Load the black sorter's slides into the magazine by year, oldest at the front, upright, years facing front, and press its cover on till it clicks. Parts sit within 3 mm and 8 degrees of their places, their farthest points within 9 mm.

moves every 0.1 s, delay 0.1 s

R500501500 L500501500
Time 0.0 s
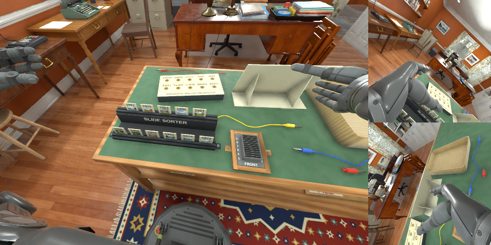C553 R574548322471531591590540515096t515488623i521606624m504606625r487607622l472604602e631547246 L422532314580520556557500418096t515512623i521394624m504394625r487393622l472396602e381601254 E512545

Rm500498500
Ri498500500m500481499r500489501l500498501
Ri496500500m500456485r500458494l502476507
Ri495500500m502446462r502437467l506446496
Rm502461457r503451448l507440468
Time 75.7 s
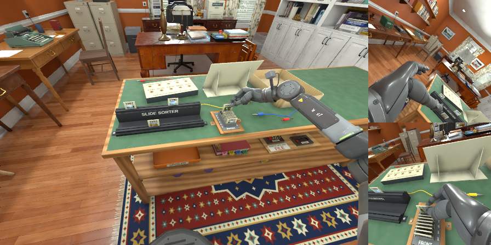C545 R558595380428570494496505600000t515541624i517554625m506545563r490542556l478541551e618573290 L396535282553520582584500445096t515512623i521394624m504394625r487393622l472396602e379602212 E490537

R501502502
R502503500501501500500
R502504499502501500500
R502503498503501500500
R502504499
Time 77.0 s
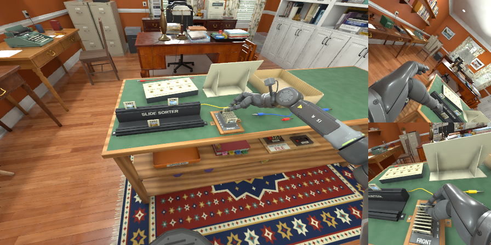C545 R558599379428570497498502600000t515541624i517554625m506545563r490542556l478541551e620574287 L396535282553520582584500445096t515512623i521394624m504394625r487393622l472396602e379602212 E490537

hold
hold
R500502503t501504499i500496499
R500503503t499500500i500499500
Rt500499500i500501500
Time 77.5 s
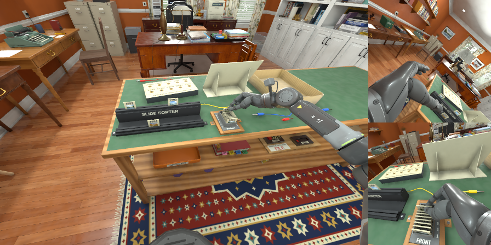C545 R558600379428570497498502600000t515540624i517554626m506545562r490542556l478541551e620574287 L396535282553520582584500445096t515512623i521394624m504394625r487393622l472396602e379602212 E490537

R501502502t500498500i500501500
R501500502t501498500i500502500
R501497502t501497500i500503500
R501490503t500495500i499505500m500499504r500499502l500499502
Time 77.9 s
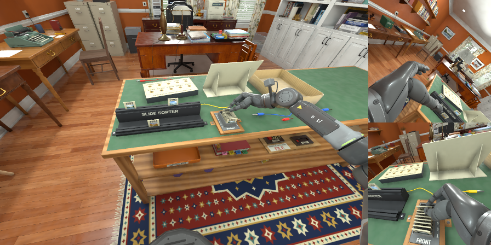C545 R558600379428570497498502600000t515538624i517556626m506545562r490542556l478541551e620574287 L396535282553520582584500445096t515512623i521394624m504394625r487393622l472396602e379602212 E490537

R498483503r500498506l500498505
R483478503500500501500i499503500m500499508
R467477503499500502500t500498500m500500505
R455481504499500502500m500501504r500500502l501500502
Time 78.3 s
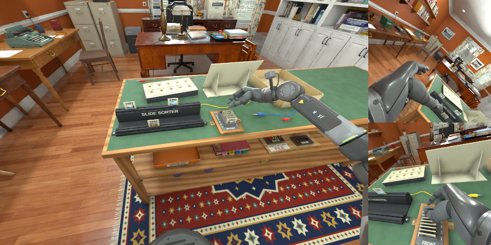C545 R554592379428569497497502600004t515533624i516561626m506544569r490540562l478539556e619572288 L396535282553520582584500445096t515512623i521394624m504394625r487393622l472396602e379602212 E490537

R450486505499500502500m500500502r500500502
R448492507499500503500m500500502r500500502l501500502
R448496509m500500502r500500502l500500502
R448498510500500503500m500500502r500500502
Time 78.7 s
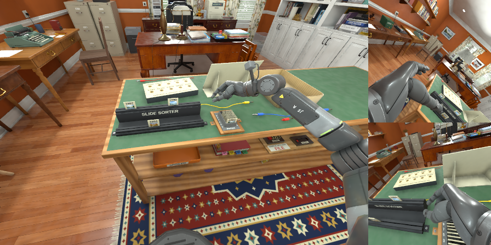C545 R533586380425567496497503600005t515532624i516561626m506544572r490540564l479539558e612573296 L396535282553520582584500445096t515512623i521394624m504394625r487393622l472396602e379602212 E490537

R447500510499500503500
R449501511
R449501511499500502500
R449501510500500503500
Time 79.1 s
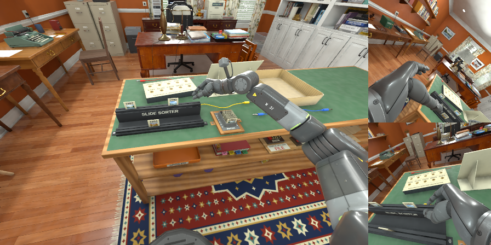C545 R511585383424564495497504600005t515532624i516561626m506544574r490540566l478539559e600575306 L396535282553520582584500445096t515512623i521394624m504394625r487393622l472396602e379602212 E490537

R453503510
R466510508500501502500
R481517506
R493519504
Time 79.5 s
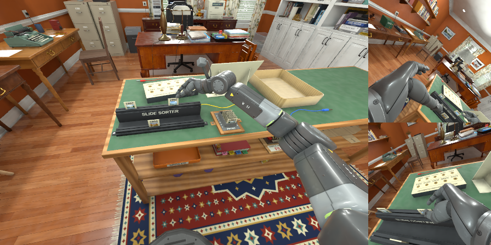C545 R494587385422562495497505600005t515532624i516561626m506544574r490540566l478539559e587577313 L396535282553520582584500445096t515512623i521394624m504394625r487393622l472396602e380602212 E490537

R499513504
R501508503
hold
hold
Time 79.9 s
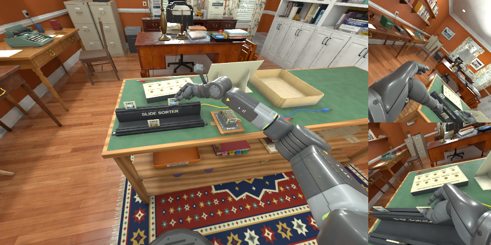C545 R492591386421562495497504600005t515532624i516561626m506544574r490540566l478539559e585580313 L396535282553520582584500445096t515512623i521394624m504394625r487393622l472396602e379602212 E490537

R501502503
Rt500503500i500496500
Rt500505500i501494500
R501503503t500505500i501494500
Rt500505500i501493500
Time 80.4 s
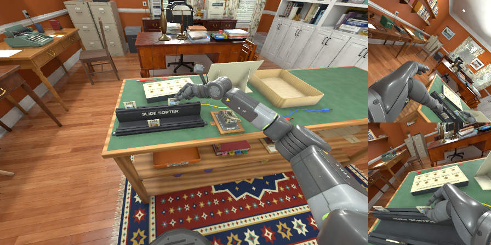C545 R492592386421562495497504600000t515536624i516557626m506544574r490540566l478539559e585580313 L396535282554520582584500445096t515512623i521394624m504394625r487393622l472396602e379602212 E490537

Rt500505500
Rt499505500
Rt500504498i501495498
Rt500507497i501491497m500500497r500500498l501500498
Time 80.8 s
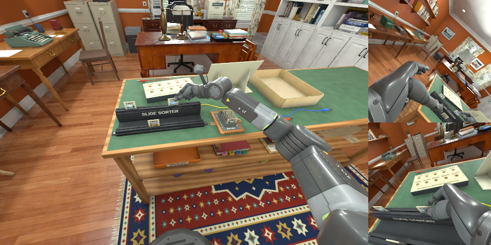C545 R492592386421562495497504600000t515539625i517554626m506544574r490540566l478539559e585580313 L396535282554520582584500445096t515512623i521394624m504394625r487393622l472396602e379602212 E490537

Rt501508496i501490496r500500497
R500501503t501509497m500500497r500500497l501500497
R500499503m500500497r500500497
R500491503m500500497r500500497l501500498
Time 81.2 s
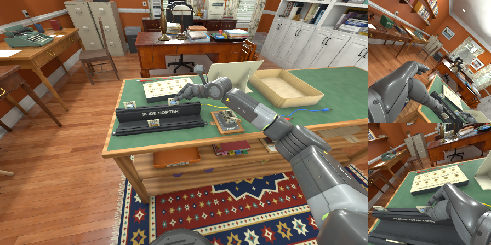C545 R492592386421562495497505600000t515539624i517552625m506544570r490540563l479539557e585580313 L396535282554520582584500445096t515512623i521394624m504394625r487393622l472396602e379602212 E490537

R503483501m500500497r500500497l500500498
R512482492
R524487485m500500497r500501497l500500498
R539496488
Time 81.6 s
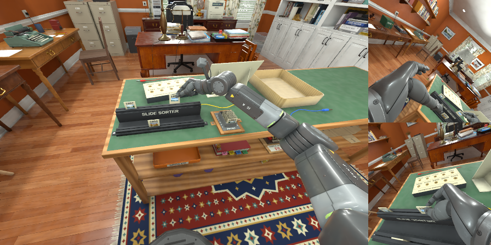C545 R495585383421562495498504600000t515539624i517552625m506544567r490540559l479539554e588577313 L396535282554520582584500445096t515512623i521394624m504394625r487393622l472396602e380602212 E490537

R550503497499499500500m500500497r500501498l500501498
R555506503
R554507505
R555507506m500501499r499501499l500501499
